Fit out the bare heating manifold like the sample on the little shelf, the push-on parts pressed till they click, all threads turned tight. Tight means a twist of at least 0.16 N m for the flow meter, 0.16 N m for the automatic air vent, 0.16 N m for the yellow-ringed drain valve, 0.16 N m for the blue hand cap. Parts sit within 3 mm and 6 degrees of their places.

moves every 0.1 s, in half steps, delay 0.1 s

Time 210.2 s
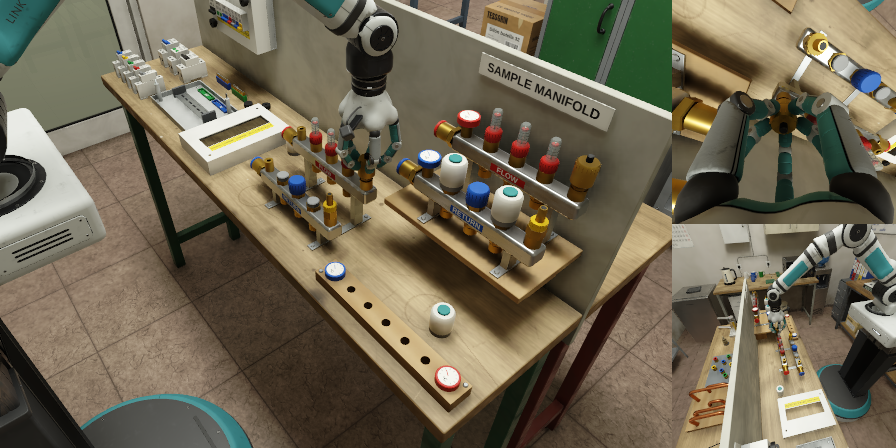C542 R511644454499600500489500599028t500479646i520494645m513517646r488520646l478494646e436522419

R501496496500610500500
R502496494500610500500r504487494l513502494
R502498494500608500500
R500496494500608500500
R500496494500608500500i489505494m490490493l513503494
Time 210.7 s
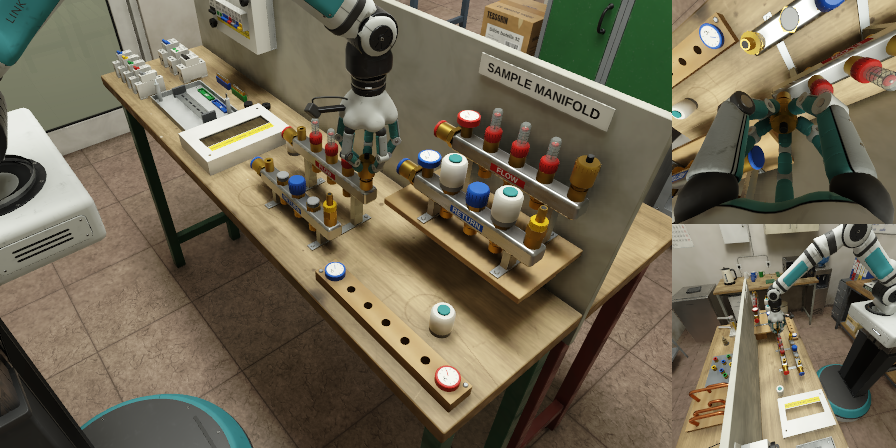C542 R511644454500600500577500564028t500478646i521493645m514517646r488519645l478493646e436522419

R500498494500608500500
R500498494500608500500
R500498494500608500500
R498498493500608500500
R498498493500608500500
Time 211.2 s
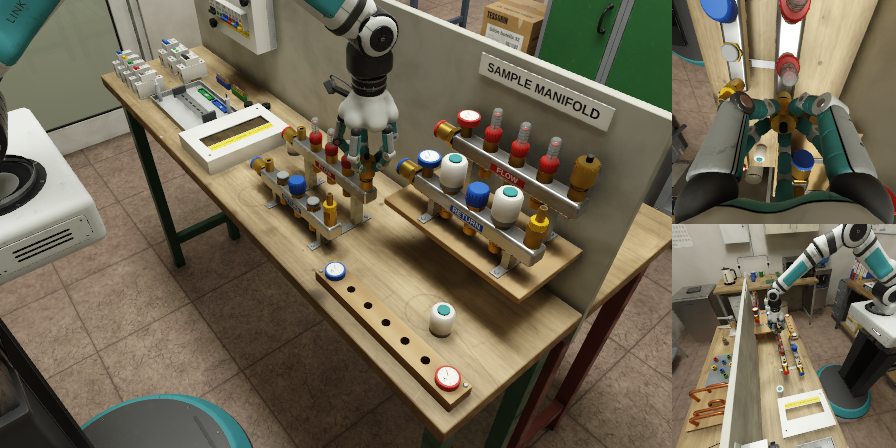C542 R512644454500600500595500470028t500478646i521494645m513517646r488519645l478493646e436522419

R498498493500608500500
R498498493500608500500
R498498493499608502500
R498498493499608502500
R498498495500608500500
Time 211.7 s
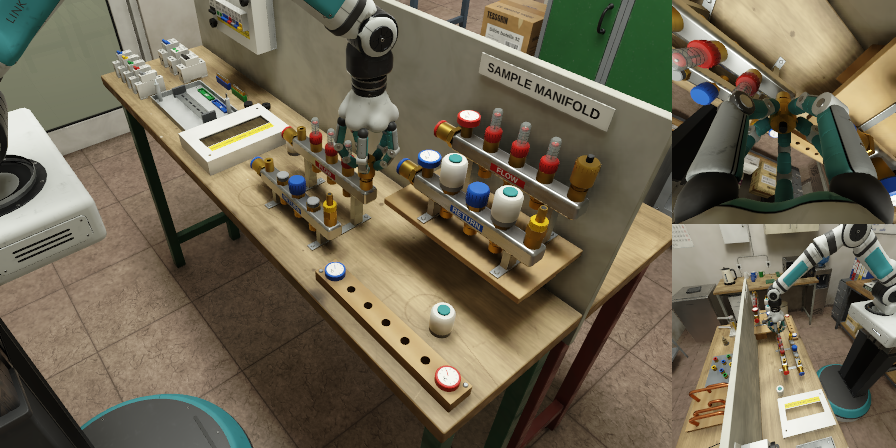C542 R512644454500600501528500404028t500478646i521493645m513517646r487518645l478492646e436522418

R498498495498608499500
R498498495500608500500t500510495i489504494m492491494l513505493
R497498497500608500500
R497496497500590500500
R497496497499548502500
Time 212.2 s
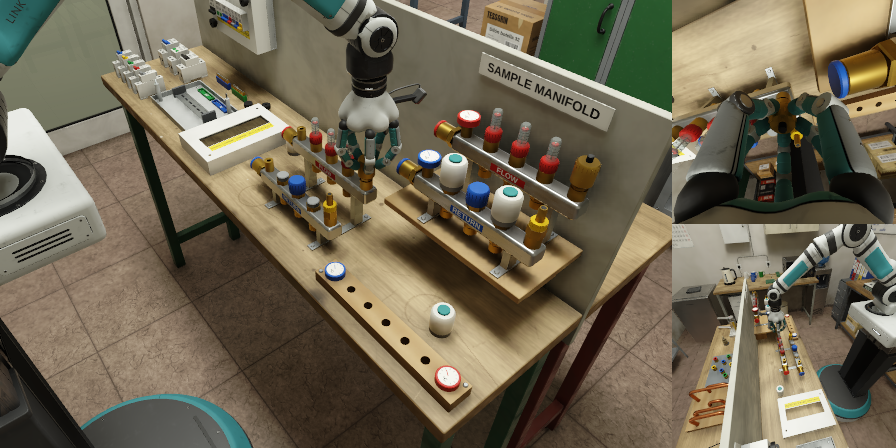C542 R512644453500600500435500424028t500478646i520493645m512517646r487518645l478492646e436522418

hold
hold
Rt500508496i492503496m494493496r504490495l511504495
Rt500503498i497501498m498497498r502496498l504502498
R499498497500496500500t500499500i501500500m500501500r500501500l499500500
R499498497500488500500
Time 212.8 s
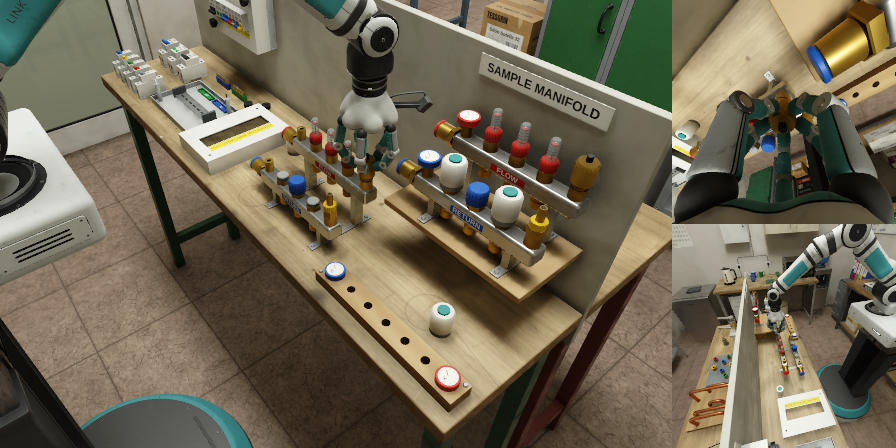C542 R512644453500600500420500440029t500477646i521493645m513517646r487518646l477492646e436522418

R499498497500454500500m500501500r500501500
R499498497500416500500t500499500i501500500m501501500r500501500l499500500
R499498497500396500500t500498500i502499500m502502500r498502500l498500500
R496498499500392500500t500498500
R496498499501392498500t500498499r499501500l498500499
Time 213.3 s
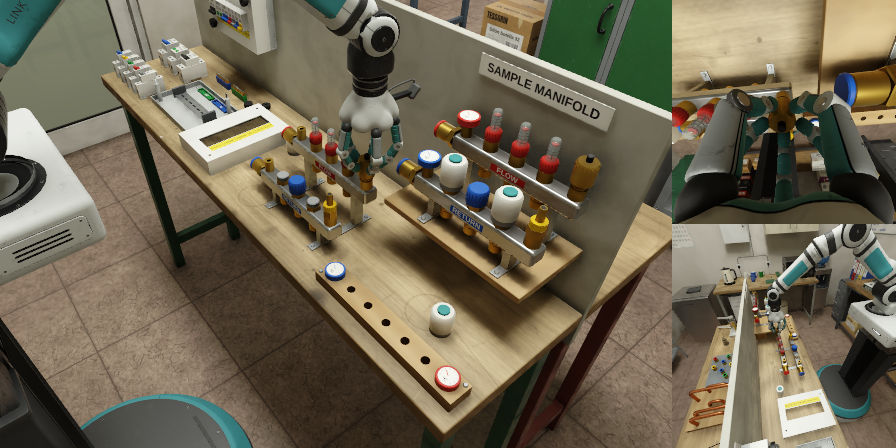C542 R512644453500600500470500405034t500474647i523493645m514520646r485521646l475491647e436522419

R499498497501392498500l500500499
R499498497500392500500
R499498497500392500500t500501500
R498498499500392500500
R498498499500392500500
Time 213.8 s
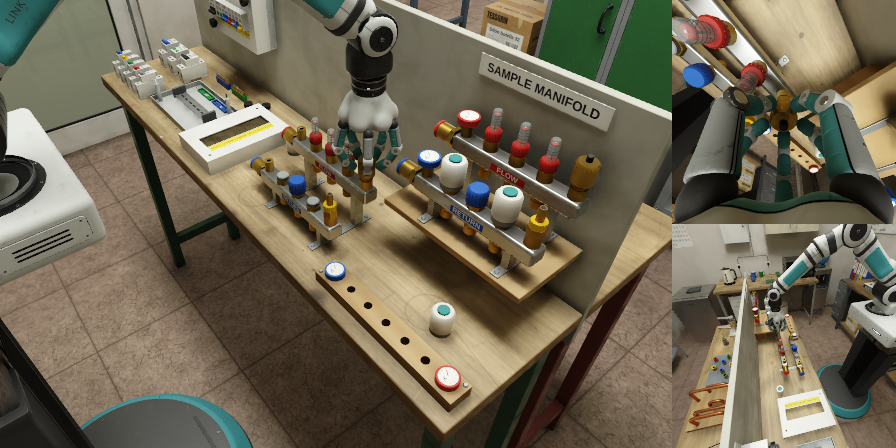C542 R512644453500600500563500423036t500473646i525493646m515521646r484521646l474491646e436522418

R498498499500390500500
R499498497500392500500
R499498497500392500500
R499498497500392500500
R499498497500392500500
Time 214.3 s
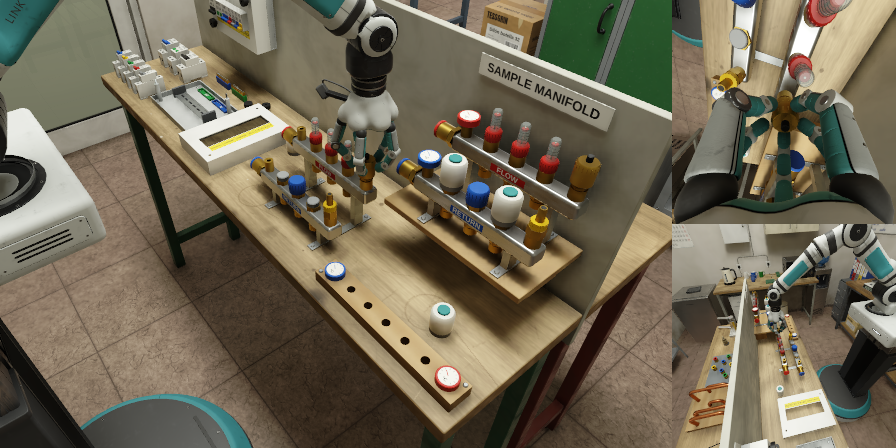C542 R512644453500600500599500511036t500474646i525492646m515521646r484521646l474491646e436522418

R499498497500392500500i499500499
R497500497500392500500
R499498497500392500500i498499499
R499498497498392499500i499499500
R499498497498392499500m500499499
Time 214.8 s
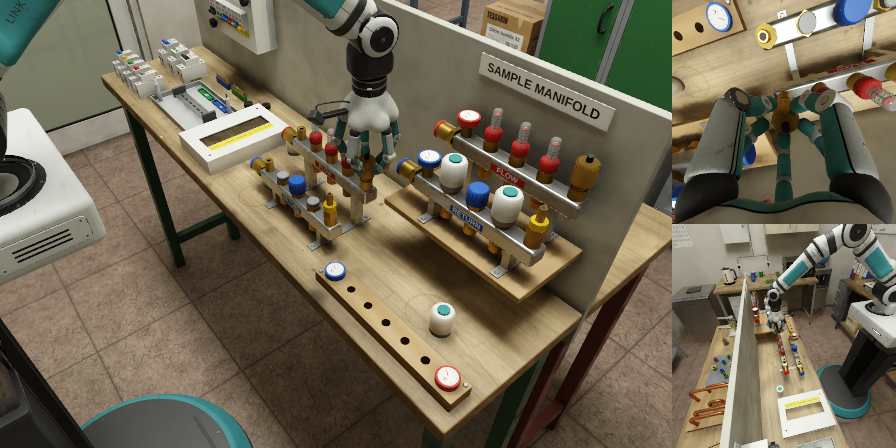C542 R512644453500600500545500589036t500474646i524492645m515521646r484521646l474491646e436522418

R498498499500392500500
R498498499500392500500m500498499
R497500497500392500500
R499498497500392500500
R499498497500392500500
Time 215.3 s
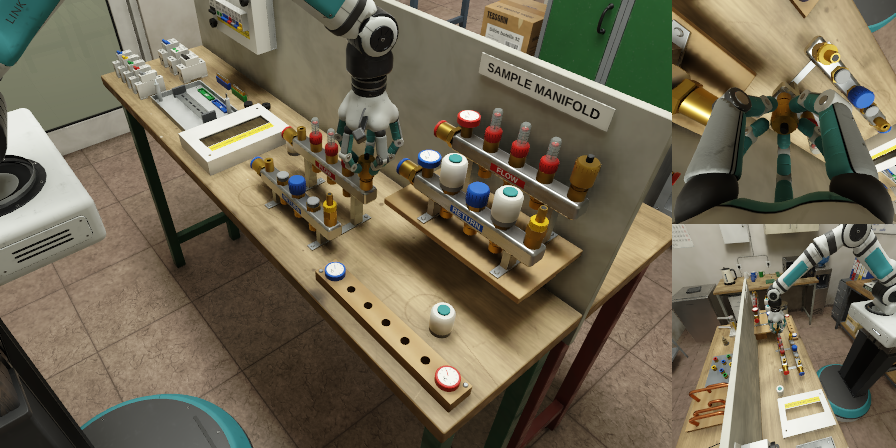C542 R512644453500600500450500587036t500474646i523492645m515520645r484521646l474491646e436522419

R498498499500392500500
R498498499500392500500
R499498497500392500500
R499500497500392500500t500499500i501500500m500501500
R497500497500418500500
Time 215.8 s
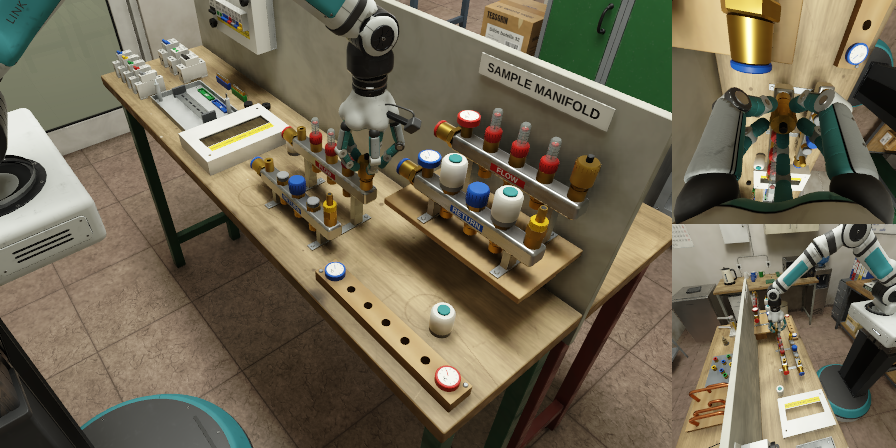C542 R512644453500600500400500506036t500474646i523492645m515520645r484521646l474491646e436522419

R498498499500462500500
Rt500499501i502500501m501501501r500501500l500500501
Rm501502501r499501500l499500501
R499498497t500499501i503499502r499501501
Rt500503500i499501501m499498501r502498501l503501500
Rt500505500i497501501m498497501r502497501l505502500
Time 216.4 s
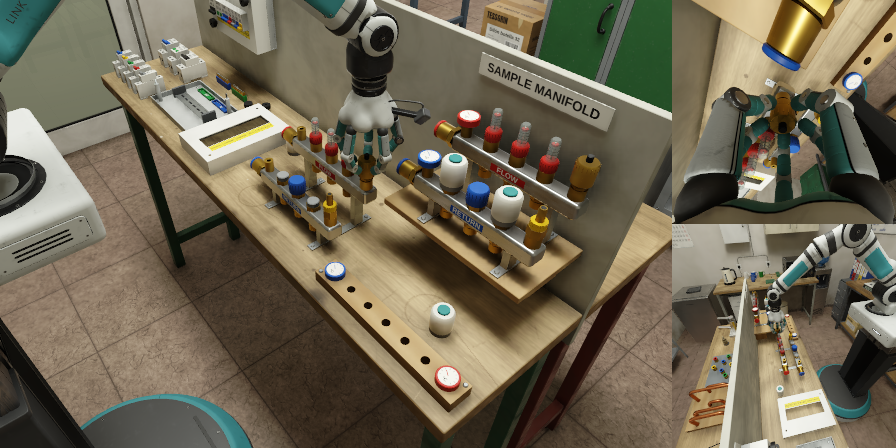C542 R512644453500600499402500479039t500472647i526491646m516522646r484522646l473491647e436522419

Rt500505500i495502500m497496500r503496500l505502500
R499498497502502501500t500505500i495502500m497495500r503495500l500501500
Rt500501500i498501499m498498499r502497499l503501499
R499498497500504500500t500510494i486504492m491488492r509487491l516506491
R499500497500528500500t500517490i479507486m486481485r515480484l525508485
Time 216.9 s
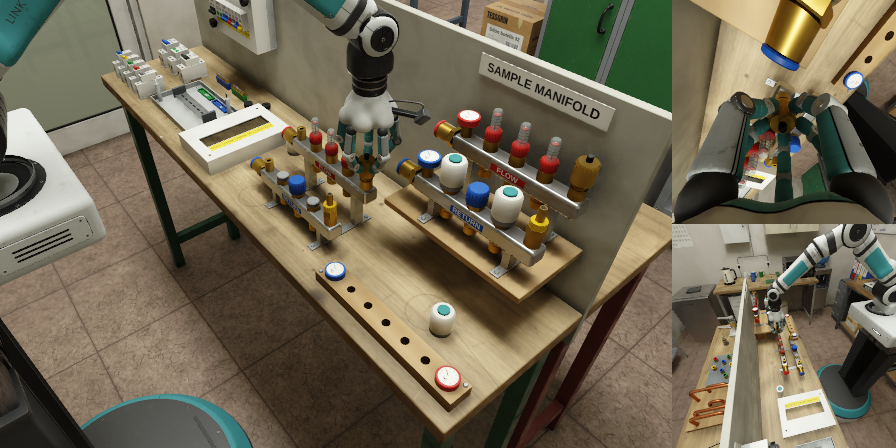C542 R512644453499600500402500480030t500477647i521493647m513518647r486519648l476492647e436522418

R499498497500568500500i480507488m487482487r514480486l524508486
R499496497501594498500t500516491i479507488m486482487r513479486l524508486
R499496497500602500500t500518490i478508486m485480485r514477484l526508484
R501496498500604500500t500520488i474509483m483477482r516475481l529509481
R501496496500604500500t500523486i472510480m481475479r518472478l532510478
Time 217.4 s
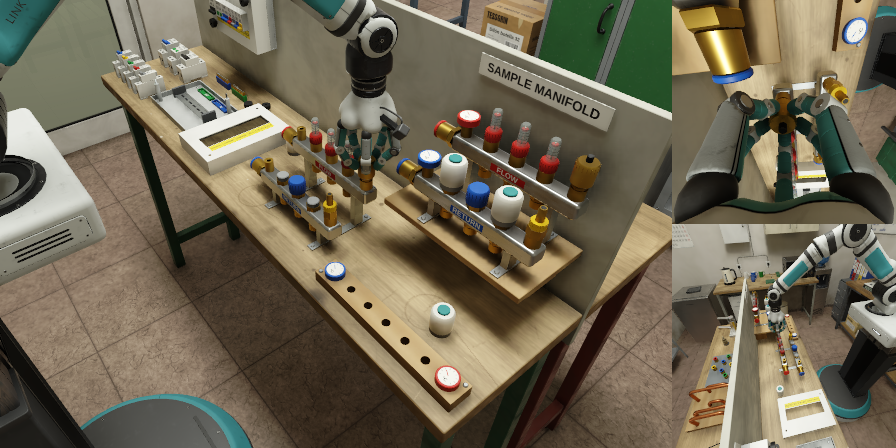C542 R511644453500600500412499548027t500479646i519493645m512517646r488518646l478493646e436522419

R501496496500604500500t500523485i470511478m480473477r519471476l533510477
R501496496500604500500
R501496496500604500500r518470476
R501496496500602500500
R501496496500602500500
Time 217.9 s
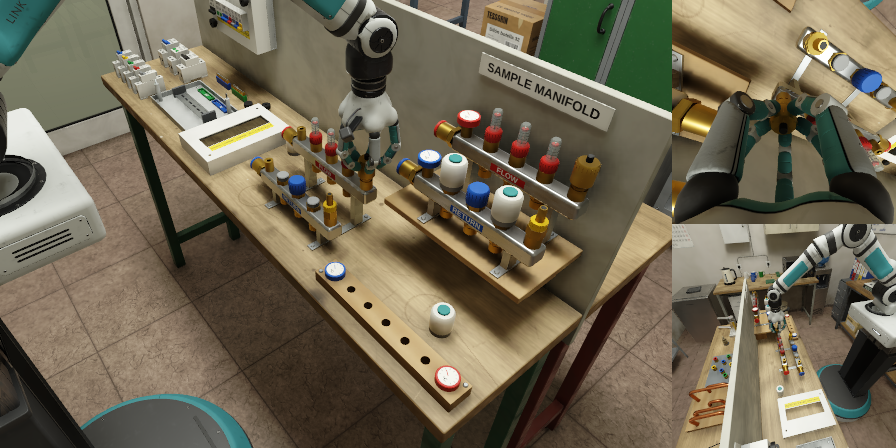C542 R511644454500600500488500599026t500479645i519494645m512517646r488519646l479493646e436522419

R501496496498604499500
R502496494498604499500
R502496494500604500500
R500496494500604500500
R500496494500604500500
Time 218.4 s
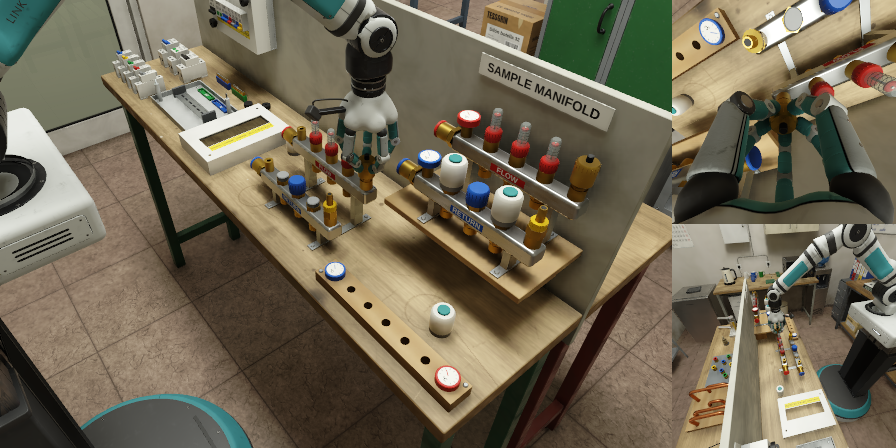C542 R511644454500600500574500567026t500479645i519493645m513517646r488519646l479493646e436522419

R500496494500604500500i471511478m480473476r517469475
R500496494500604500500
R500496494500592500500i471514478m477475476r514468476l532507478
R500496494498576499500
R500494496498550499500i471517478r510467477l532504479
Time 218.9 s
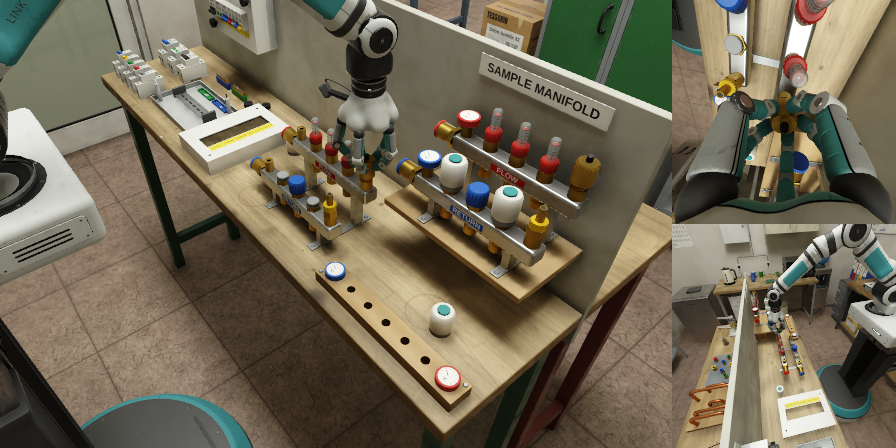C542 R512645454500600500599500486027t500479645i520490645m517514645r493520645l480497645e436522419

R500494496500524500500i471520477m471480476r506466477l532500479
R500494496t501524485i472521478m470481477r505465477l533496479
Rt501524485i473522478m470482477r504464477l534494478
Rt501523486i473521478m471482478r505465477l534495478
Rt500512494i486508492m487489492r503481491l516501492
R500494496500504500500t500500499i499500500m500499500r501500500l500501500
R500494496500506500500t500499500i501500500m500501500r500501500l499500500
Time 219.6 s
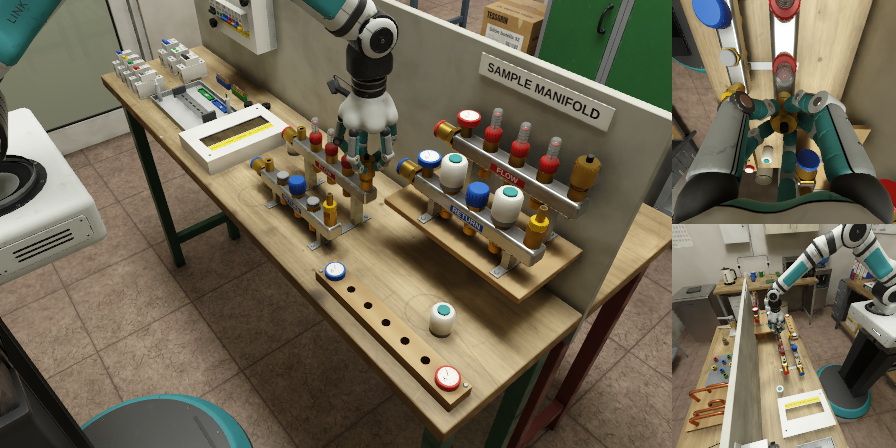C542 R512645454500600500596500471027t500478646i518488645m518512645r495521645l479499645e436522419

Rr499500500
R500484496t500500499i500501499m499501499r498500499l500499499
R500464496t500499499i501501499m499501499l499499499
R494448487t500495499i504501499m502505499r495504499l495497500
R487444472500502500500t500492501i508501501m502510501r490505501l492494501
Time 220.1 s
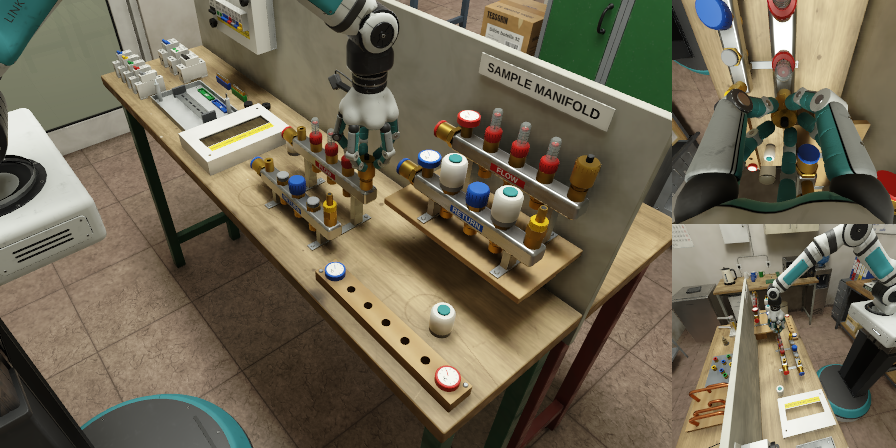C542 R512641453500600500595500469031t500476645i521487645m520513645r494522645l477498645e435521418

R477466447500504500500i508502501m501510501r490504501l493494501
R465498421500506500500i506502501m499508501r492502501l496495501
R459530408500506500500r495501501l498497501
R459550408500506500500m499503501r497500501
R462566418500506500500
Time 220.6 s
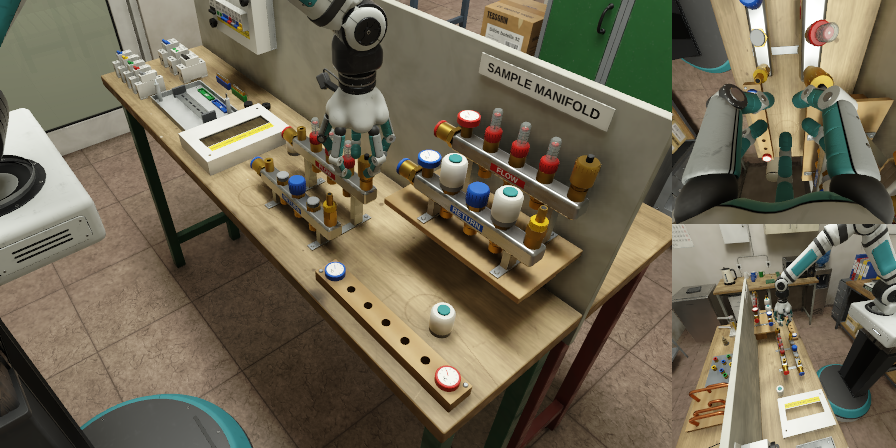C542 R505637438500600500594500465047t500468646i530490646m520525646r483526646l470491646e429512410

R466576425497506501500i501500500l500499500
R472584436497506501500
R475590446500508500500
R482586461
R489572477500504500500
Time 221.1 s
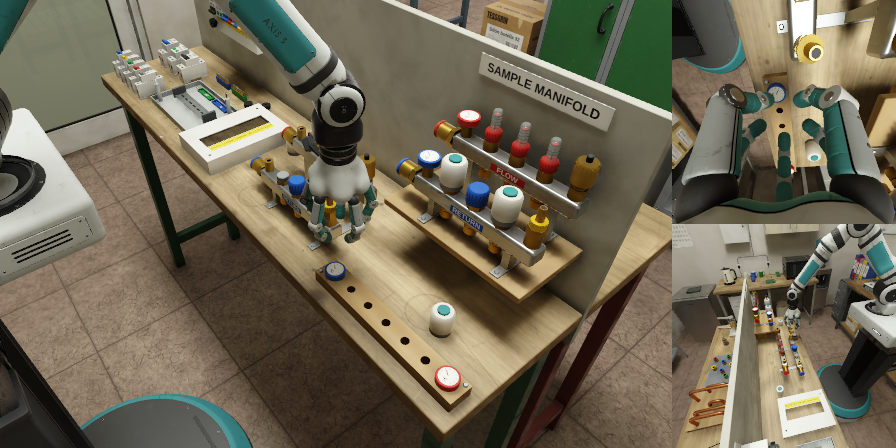C542 R497658420500600500591500460049t500468646i531490646m520526647r481527647l470490647e435516405

R495550492
R497528497
R498512499
hold
hold
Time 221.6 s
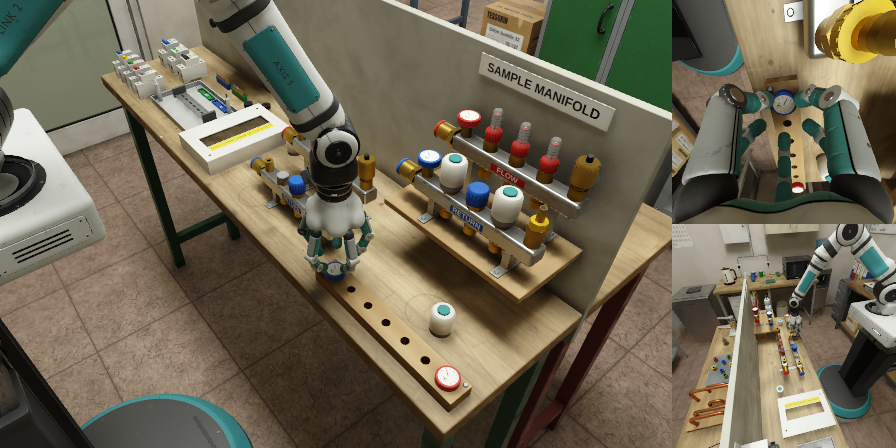C542 R496670417499600500591501458049t500468646i531490646m520526647r481526647l470490647e441522405

hold
hold
R498510499
R498524499
R498532499
R498534499
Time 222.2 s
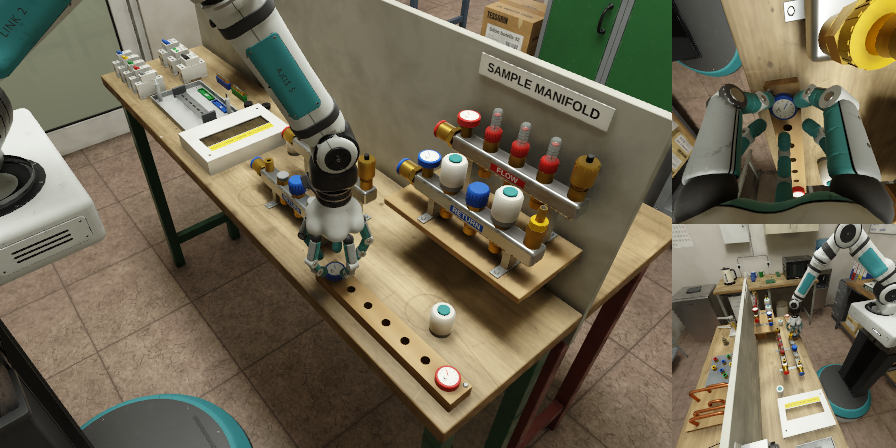C542 R496674417500600500591500458049t500468646i531490646m520526647r481526647l470490647e443524405

R496526499501500498500
R496518499
hold
hold
hold
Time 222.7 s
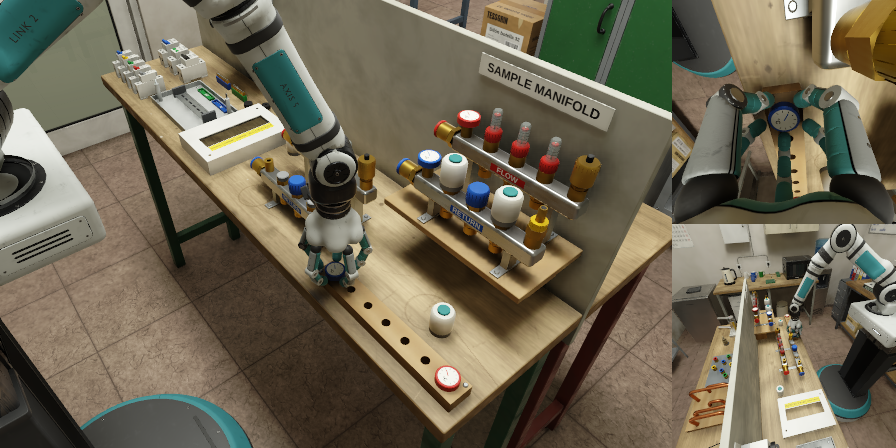C542 R496679417500600500591500458049t500468646i531490646m520526647r481526647l470490647e446528406

Rt500503500i498501500m498497500r502497500l503501500
R499498497500498500500t500507500i494502500m497496500r504494500l505501500
Rt500505500i491503500m497496500r503496500
R498500499500498500500t500505500i496502500m497496500r503496500l505502500
R498500499500498500500t500505500i496502500m497496500r503496500l505502500
R498496499t500501500i499501500m499499500r500499500l501501500
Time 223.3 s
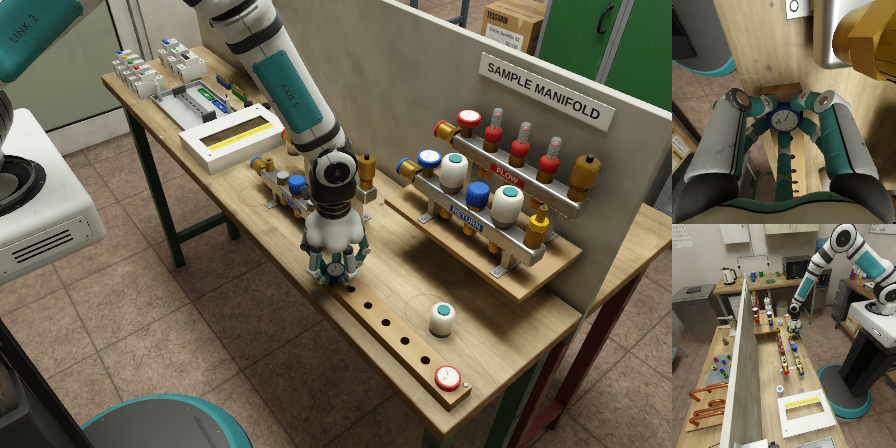C542 R496679417500600500591500459038t500474647i525492647m516522647r484522647l475492647e446528406

R498480499t500511494i483505491m490486491r510486491l515505491
R498458499t500520488i470509481m482475481r518475481l527509482
R498430499t500517491i476508486m485479486r515480486l522507487
R497412503t500517491i475508486m485480486r515480486l522507487
R494400511t500519489i472509482m482477483r518477482l526508484
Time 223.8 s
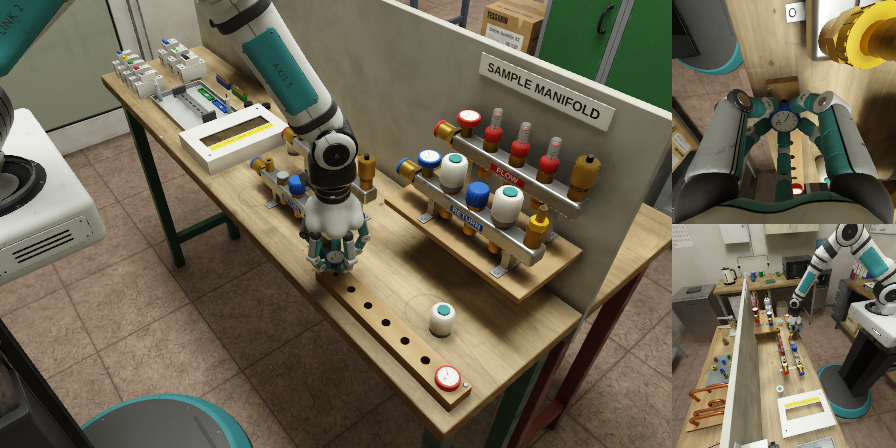C542 R496668417500600500591500460034t500476646i523492646m515520646r485520646l477493645e441523405

R489398519t500520489m482476482r518476482l527508483
R482400532t500522487i468510479m480473479r520473479l530509480
R475408544t500525484i465511475m478471475r522471475l533510476
R467422560t500526483i464511473m477470473r523470473l535511474
R460440575
